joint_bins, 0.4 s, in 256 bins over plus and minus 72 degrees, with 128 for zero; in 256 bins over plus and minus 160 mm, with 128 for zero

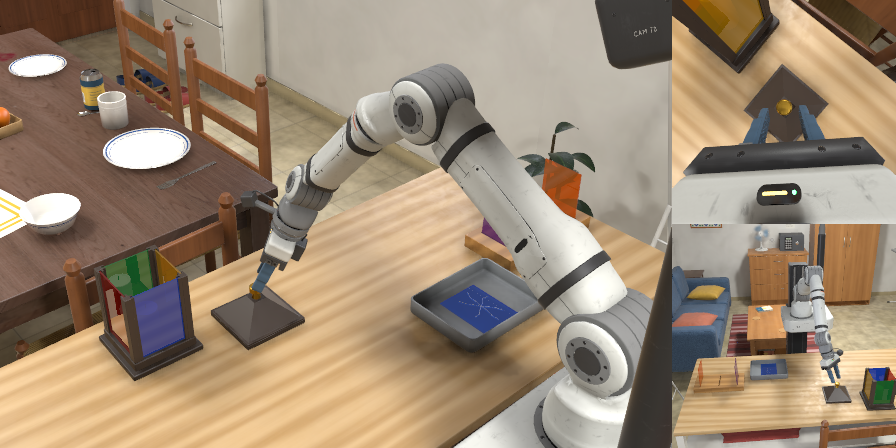R joints -1 52 87 39 27 106, 738 75 103, 31 29 -91, 67 -74 0, 42. Torso joints 593. Base. Camera -368 846 1097, 63 -55 -55, -65 -76 0

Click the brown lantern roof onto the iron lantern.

127 134 124 130 126 127 98 128 128 128 128
